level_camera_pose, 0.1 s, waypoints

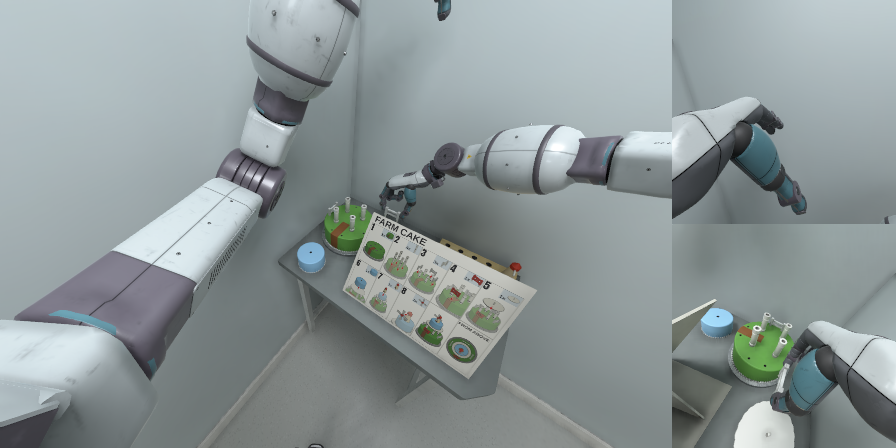R 208 540 606, -10 99 -11, -78 -2 62, 32, tips 22 22 153, 22 94 154, 9 55 79. L 207 -29 589, 60 74 30, -32 57 -76, 119, tips 22 14 152, 30 -130 154, 6 -130 154. Base. Camera 689, 0 71 70, 100 0 0
R552635402490599489422498562032t500500500i500500500m500500500 L552493397560574530468557424119t500500500i500500500m500500500 B500500500

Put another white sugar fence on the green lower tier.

R538634416490599491421498562017t501513498i502486498 L552492397559575531468557424119
